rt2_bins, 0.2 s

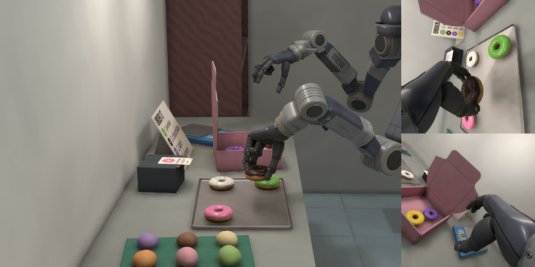R 491 -245 210, 42 18 -89, 81 37 46, 80, tips 15 -1 124, 24 94 126, 6 94 125, -10 40 66, -21 39 59. L 593 323 95, 35 16 -92, -49 87 -3, 61, tips 15 -9 124, 24 -86 126, 6 -84 125, -10 -41 59, -21 -41 53. Base. Camera 785 1883 618, -3 -97 -26, -100 4 -2

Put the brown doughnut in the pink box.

0 128 128 128 128 128 128 42 128 128 128 128 128 128 128 128 128 128 128 128 128 128 128 126 90 131 128 128 128 132 128 128 128 128 128 128 128 128 128 128 128 128 128 128 128 128 128 128
